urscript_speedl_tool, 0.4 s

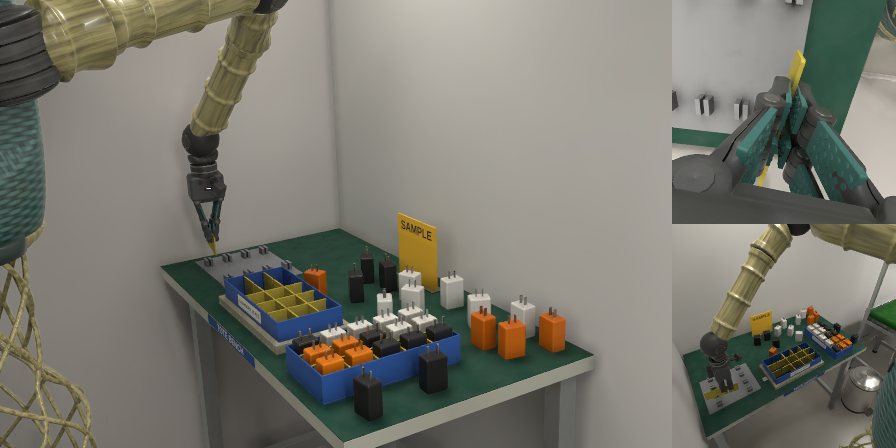R -332 570 1840, 0 100 1, -94 1 -33, 2. Base. Camera 674, -2 29 96, 100 5 0

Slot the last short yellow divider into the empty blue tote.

speedl(in_tool([0.195, -0.038, -0.042, -0.01, 0.02, 1.20]), a=5)
rq_move(255)
set_base([0.000, 0.000, 0.000])
